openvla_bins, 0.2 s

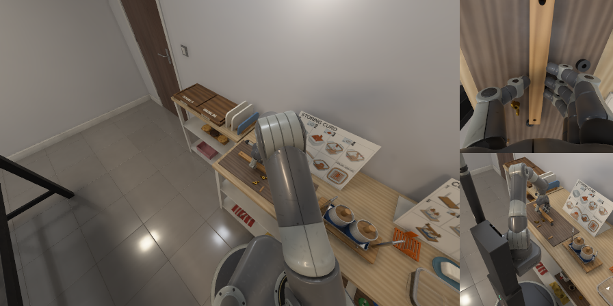R 171 66 961, 0 62 79, 67 -59 46, 26, tips 0 -24 174, 30 26 177, 0 26 178, -30 26 177. Base. Camera 836, 0 -61 -79

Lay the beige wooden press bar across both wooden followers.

132 123 109 128 128 128 19 128 128 128 128 128 128 128 128 128 128 128 128 128 128 128
